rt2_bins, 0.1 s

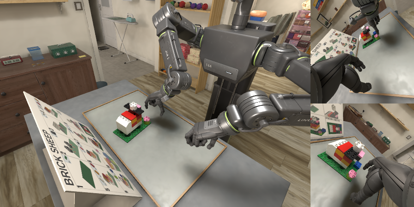R 516 -53 94, 7 1 -100, 24 -97 1, 48, tips 12 -2 103, 12 82 104, 5 37 62, -8 34 55, -18 33 50. L 541 216 138, 0 0 -100, -54 84 0, 40, tips 12 -12 104, 20 -65 105, 5 -66 105, -8 -33 55, -18 -32 50. Base. Camera 864 376 535, -52 -62 -59, -77 63 1

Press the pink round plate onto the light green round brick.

0 125 127 134 128 128 128 94 128 128 128 128 128 128 128 128 128 128 128 128 128 128 128 128 128 128 128 128 128 127 128 128 128 128 128 128 128 128 128 128 128 128 128 128 128 128 128 128
